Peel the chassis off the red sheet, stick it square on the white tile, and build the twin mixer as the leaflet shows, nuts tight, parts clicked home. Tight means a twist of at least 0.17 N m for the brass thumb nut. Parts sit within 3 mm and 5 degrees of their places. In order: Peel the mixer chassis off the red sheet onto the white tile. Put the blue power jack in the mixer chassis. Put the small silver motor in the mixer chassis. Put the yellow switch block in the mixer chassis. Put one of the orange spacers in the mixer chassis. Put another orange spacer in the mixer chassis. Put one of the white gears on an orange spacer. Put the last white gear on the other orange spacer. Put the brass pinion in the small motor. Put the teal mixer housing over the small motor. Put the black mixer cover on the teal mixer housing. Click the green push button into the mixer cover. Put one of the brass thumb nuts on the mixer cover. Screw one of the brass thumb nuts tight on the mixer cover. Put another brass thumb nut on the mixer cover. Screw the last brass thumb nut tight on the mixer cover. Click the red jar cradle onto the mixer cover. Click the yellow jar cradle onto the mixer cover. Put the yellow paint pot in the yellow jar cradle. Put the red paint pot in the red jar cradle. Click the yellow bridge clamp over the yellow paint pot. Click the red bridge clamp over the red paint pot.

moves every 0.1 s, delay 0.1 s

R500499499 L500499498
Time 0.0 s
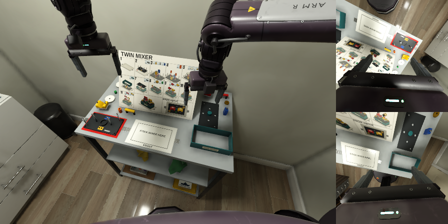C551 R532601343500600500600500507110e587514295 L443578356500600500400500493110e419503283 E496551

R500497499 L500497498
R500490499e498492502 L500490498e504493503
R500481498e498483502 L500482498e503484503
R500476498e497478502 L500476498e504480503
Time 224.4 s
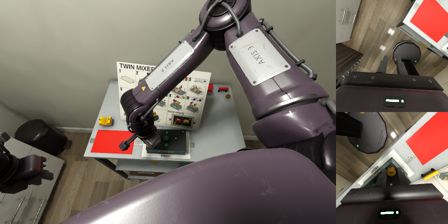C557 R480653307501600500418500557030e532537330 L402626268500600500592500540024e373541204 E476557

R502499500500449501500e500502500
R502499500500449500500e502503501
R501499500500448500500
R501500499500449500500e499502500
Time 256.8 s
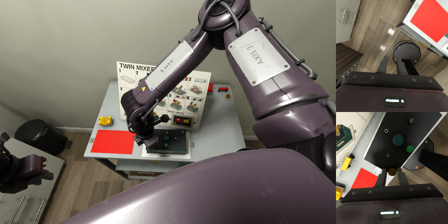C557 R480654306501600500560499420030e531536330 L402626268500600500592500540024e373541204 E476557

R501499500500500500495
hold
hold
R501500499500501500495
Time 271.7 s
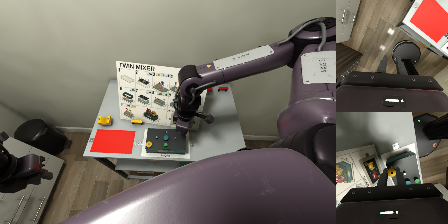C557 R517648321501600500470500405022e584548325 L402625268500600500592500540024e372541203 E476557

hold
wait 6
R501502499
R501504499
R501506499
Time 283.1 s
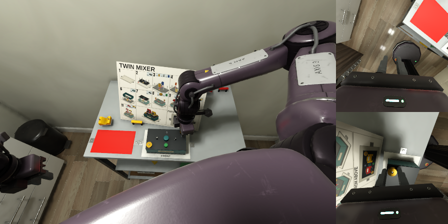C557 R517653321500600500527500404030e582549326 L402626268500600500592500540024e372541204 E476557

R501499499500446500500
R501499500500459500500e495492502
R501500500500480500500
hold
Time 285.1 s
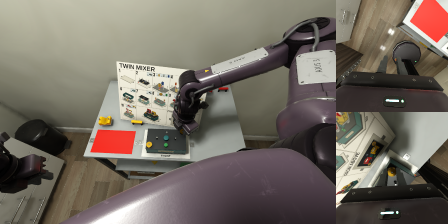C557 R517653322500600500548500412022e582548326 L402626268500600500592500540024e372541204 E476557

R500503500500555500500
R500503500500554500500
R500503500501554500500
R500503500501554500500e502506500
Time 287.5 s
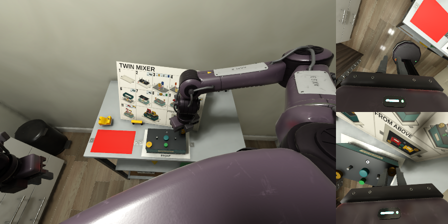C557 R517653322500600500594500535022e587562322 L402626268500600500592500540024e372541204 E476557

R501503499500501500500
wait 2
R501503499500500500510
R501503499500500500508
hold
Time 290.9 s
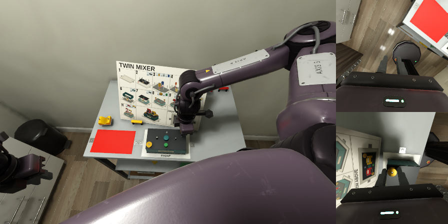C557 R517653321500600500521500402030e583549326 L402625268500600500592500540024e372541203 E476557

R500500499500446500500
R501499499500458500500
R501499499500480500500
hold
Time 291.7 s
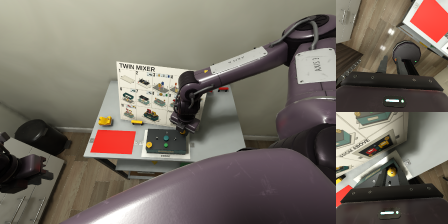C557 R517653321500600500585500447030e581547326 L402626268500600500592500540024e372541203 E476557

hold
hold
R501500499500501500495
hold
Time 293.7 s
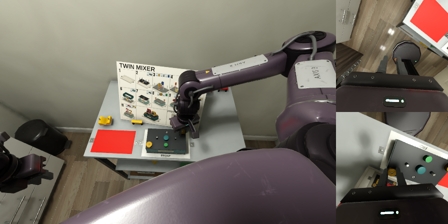C557 R517653322501600500404500472022e584554325 L402626268500600500592500540024e372541204 E476557

R501503501501553500500
R501503501501554500500
R501503501501554500500
R501503501501554500500e499504500
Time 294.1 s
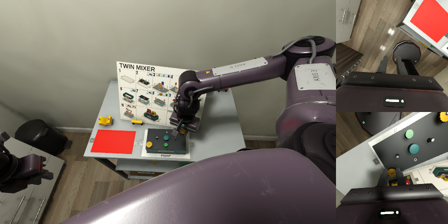C557 R517653322500600500413500550022e585557324 L402626268500600500592500540024e372541204 E476557

R501503501501554500500
R502503501501554500500
R502503500501554500500
R502503500500554500500
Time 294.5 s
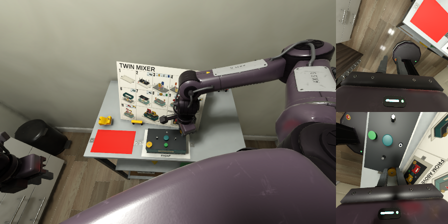C557 R517654322500600500476500597022e586559324 L402626268500600500592500540024e372541204 E476557

R502503500500554500500e500505499
R502503500500554500500
R502503500500553500500
R502503499500553500500e499504499
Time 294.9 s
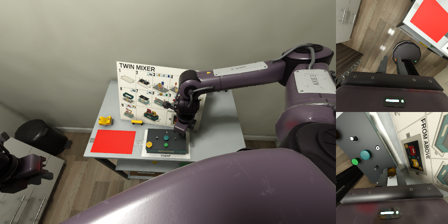C557 R517653322500600500554500584022e586561323 L402626268500600500592500540024e372541204 E476557

R502504499500554500500
R501504499500542500500
R501504499500520500500
hold
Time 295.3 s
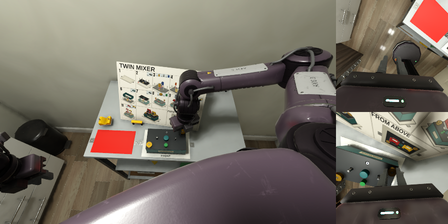C557 R517654322500600500595500533022e587562322 L402626268500600500592500540024e372541204 E476557

hold
R501503499500500500510
R501503499500500500508
hold
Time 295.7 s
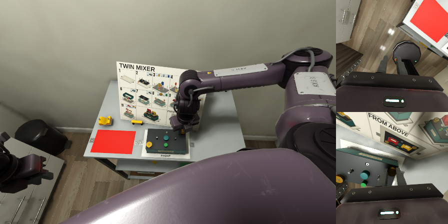C557 R517654322500600500595500531023e587563322 L402626268500600500592500540024e372541204 E476557

hold
R501499499500496500500
R501499498500477500500
R501499498500457500500e497495503
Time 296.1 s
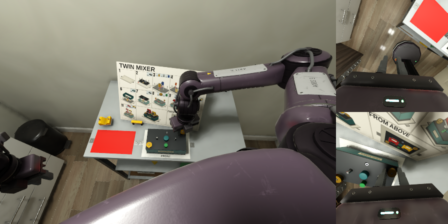C557 R517654321500600499593500538030e587563322 L402626268500600500592500540024e372541203 E476557

R501499499500448500500
R500499500500446500500
R500499500500445500500
R501499499500445500500e498493503
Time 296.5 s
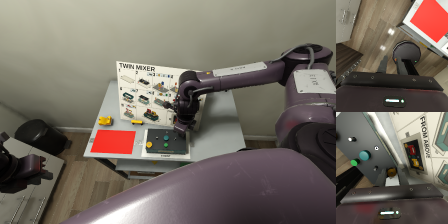C557 R517654321501600500538500592030e586561323 L402625268500600500592500540024e372541203 E476557

R501500499500446501500
R501500500500446501500
R501499500500446500500
R501499499500446500500e496493503
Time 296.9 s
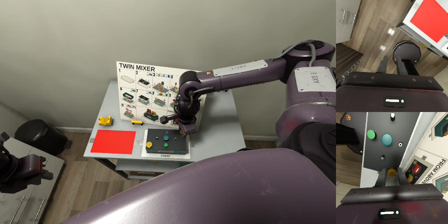C557 R517654321500600500458500591030e586559323 L402626268500600500592500540024e372541204 E476557

R501500499500445500500
R500499499500445500500
R501499499500446500500
R501499499500446500500
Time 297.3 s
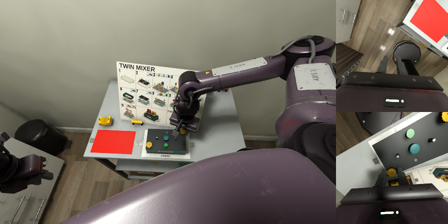C557 R517654321501600500404501529030e585557324 L402626268500600500592500540024e372541203 E476557

R501499500500446500500e497492503
R500499499499445501500
R500499499499445500500
R501500499500446500500
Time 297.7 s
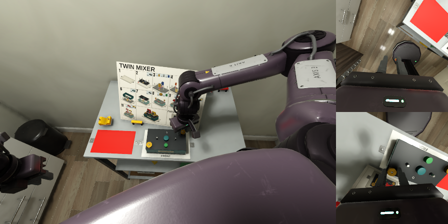C557 R517654321501600499414500449030e584554325 L402626268500600500592500540024e372541203 E476557

R501500500500446501500e498492502
R501499499500446501500
R501498499500445500500
R501499499500445500500
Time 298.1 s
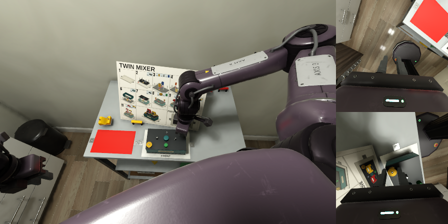C557 R517653321500600500480500402030e583551325 L402626268500600500592500540024e372541203 E476557

R501500500500446500500
R501500500500446500500e495492503
R501499499500446500500
R500499499499449500500
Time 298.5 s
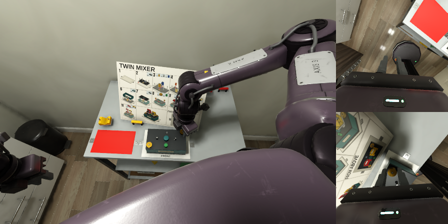C557 R517654322500600500559500419030e582549326 L402626268500600500592500540024e372542203 E476557

R500499499499469500500
R501500499500489500500
hold
R501499499500500500495
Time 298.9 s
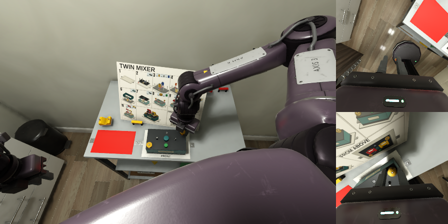C557 R517654321501600500585499447030e581547327 L402626268500600500592500540024e372541204 E476557

hold
hold
R501500499500501500495
R501500499500501500495
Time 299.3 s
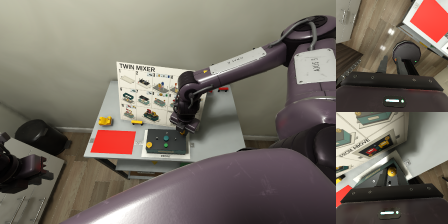C557 R517654321501600500585499447024e581547327 L402626268500600500592500540024e372541204 E476557

hold
R501500500500501501495
R501501500500508501500
R501503500500518500500
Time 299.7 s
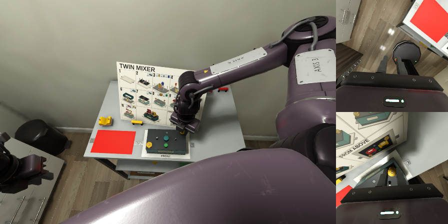C557 R517654321500600499583500445023e581547326 L402626268500600500592500540024e372542204 E476557

R501503500501533500500
R501503500501546500500e499505500
R501503500500552500500 Le500498502
R500503500500554500500
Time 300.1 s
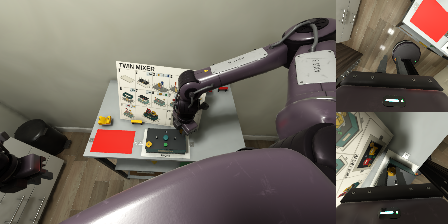C557 R517653322500600500543500410022e582548326 L402625268500600500592500540024e372541204 E476557

R500503500500554500500
R500503500500554500500
R500503500501554500500
R500503500501553500500
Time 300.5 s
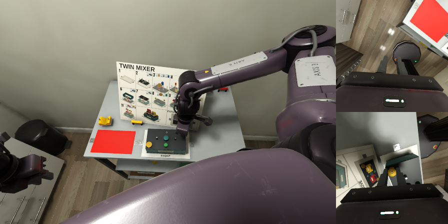C557 R517654322500600500463500407022e583552326 L402626268500600500592500540024e372541204 E476557

R500503500500553500500
R501503500500554500500e502506499
R501503500501554500500
R501503500501554500500
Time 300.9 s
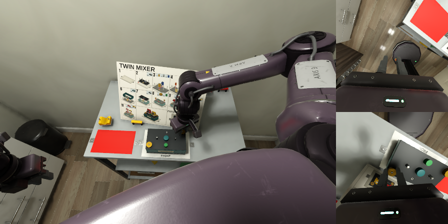C557 R517654322500600500407500462022e584554325 L402626268500600500592500540024e372541204 E476557

R501503500501554500500e501507499
R501503501500554500500
R501503501500554500500
R501503500501554500500e499504500
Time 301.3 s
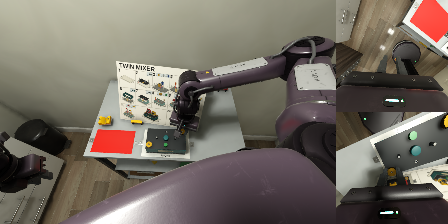C557 R517654322500600500409500541022e585557324 L402626268500600500592500540024e372541204 E476557

R501503500501554500500
R501503500500554500500
R501503500500554500500
R501503500500553500500
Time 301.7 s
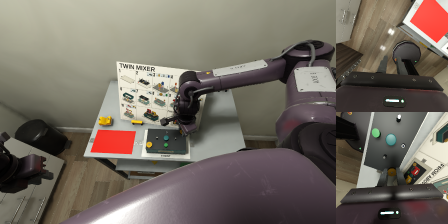C557 R517654322500600500467500595022e586559323 L402626268500600500592500540024e372541204 E476557

R501503500500553500500e500503500
R501503500500554500500
R501504500500554500500
R501504500501554500500
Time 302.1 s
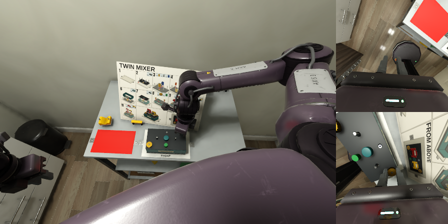C557 R517654322500600500546500589022e586560323 L402626268500600500592500540024e372541204 E476557

R501504500501554500500
R501504500500550500500e499503500
R501504499500531500500
R501504499500511500500
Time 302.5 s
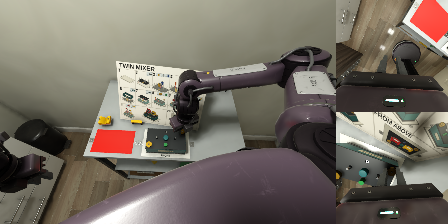C557 R517654322501600500594499535022e587563322 L402626268500600500592500540024e372541204 E476557

hold
hold
R501503499500500500510
R501503499500500500508
hold
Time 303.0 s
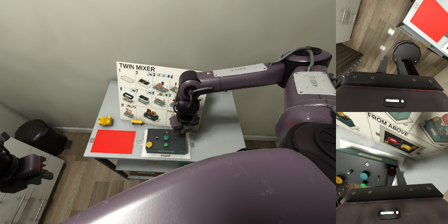C557 R517654322501600500595499531022e587562322 L402626268500600500592500540024e372541204 E476557

hold
hold
hold
R501499499500489500500
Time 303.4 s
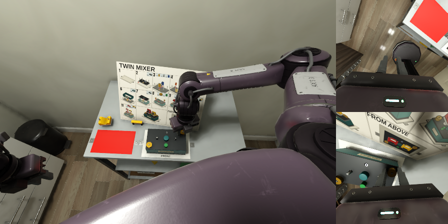C557 R517655321501600500595499531030e587563322 L402626268500600500592500540024e372541203 E476557

R501499500500468500500
R500499500500454500500
R500499499500450500500
R501499499500450500500e498495502
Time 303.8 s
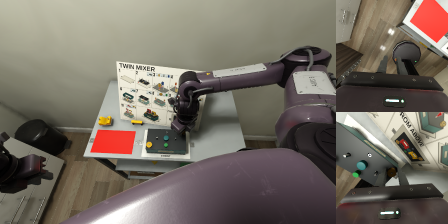C557 R517654322501600500568499573030e586562322 L402626268500600500592500540024e372541204 E476557

R501499499499450500500
R501499499499450500500
R501500499500450500500
R501499500500450500500e498493503
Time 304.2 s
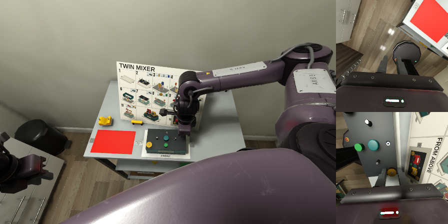C557 R517654321501600500498500600030e586561323 L402626268500600500592500540024e372541204 E476557

R501499500500449500500
R501499499500450500500
R501499499500450500500
R501499499500450500500e498495502
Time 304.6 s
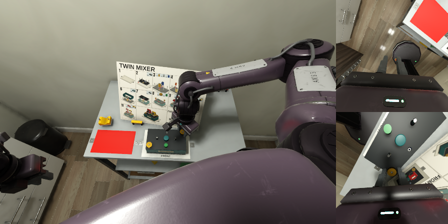C557 R517654321501600500429500570030e585558323 L402626268500600500592500540024e372541204 E476557

R500499499500450500500
R500499499499449500500
R501500499499449500500e497495502
R501500500500450500500
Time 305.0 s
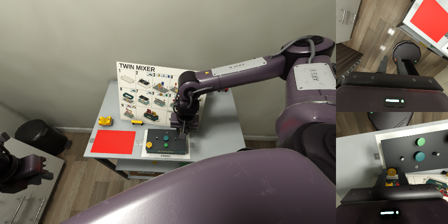C557 R517654321501600500400501500030e584557324 L402626268500600500592500540024e372541204 E476557

R501499500500450501500
R501499499500450501500e498494501
R501499499500450500500
R500499499500449500500
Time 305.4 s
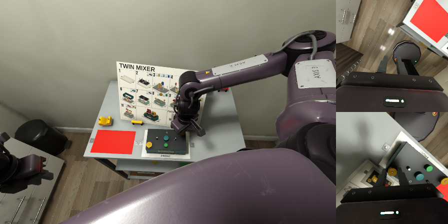C557 R517654321500600500427501431030e584554325 L402626268500600500592500540024e372541204 E476557

R500499499499449500500
R501499499499450500500e496491503
R501499499500450500500
R501499499500461500500
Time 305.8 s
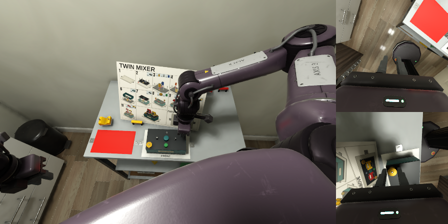C557 R517654321501600500496500400030e583551325 L402626268500600500592500540024e372541203 E476557

R501499499500482500500
hold
hold
R501500500500500500495
hold
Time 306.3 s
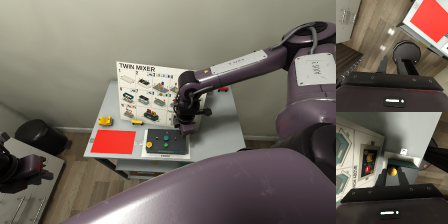C557 R517654321501600500522500402030e582550326 L402626268500600500592500540024e372541204 E476557

hold
R501500499500500500495
hold
R501500500500500500495
